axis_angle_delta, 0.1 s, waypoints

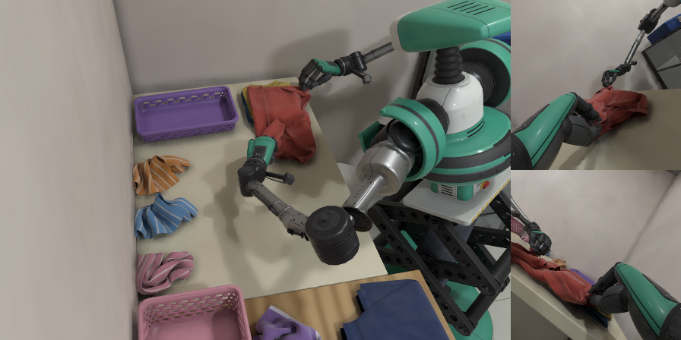R 585 -36 813, 26 77 -58, 19 55 81, 0, tips 14 43 124, 22 51 126, 4 50 125, -13 47 121, -28 49 110. L 447 265 790, 27 -59 -76, -46 61 -65, 0, tips 14 -44 122, 21 -56 126, 4 -54 125, -13 -49 122, -28 -51 109. Base. Camera -289 1068 1772, 51 -51 -69, -70 -71 0

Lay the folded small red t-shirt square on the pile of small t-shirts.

right position: 1.4 -1.5 0.8; rotation: -0.87 0.28 -0.40 5.8; gripper: 0.0; thumb: 0.4 2.3 -1.0; index: -0.2 -1.4 -0.6; middle: 0.0 -0.7 -0.4; ring: 0.0 0.0 0.0; little: 0.0 0.0 0.0
left position: 0.3 -0.3 0.0; thumb: 0.3 -1.4 -0.7; index: -0.1 1.4 -0.5; middle: 0.0 0.5 -0.2; ring: 0.0 -0.1 0.0; little: 0.0 0.0 0.0
base: 0.0 0.0 0.0
